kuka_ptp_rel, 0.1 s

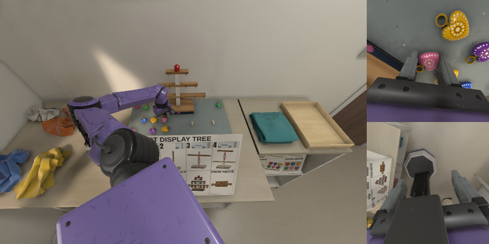R joints 170 35 35 119 -9 -91 72, 385 -177 391, 0 0 -100, 0 -100 0, 94. L joints 118 114 43 96 52 84 -123, 297 606 24, 0 0 -100, -100 -4 0, 40. Torso joints 800. Base. Head 57 52. Camera 91 64 710, 34 52 -78, 84 -54 0

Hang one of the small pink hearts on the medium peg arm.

L: PTP_REL {A1 -0.77, A2 0.76, A3 1.61, A4 1.47, A5 -1.36, A6 0.52, A7 0.55}
L: GRIP(36.7)
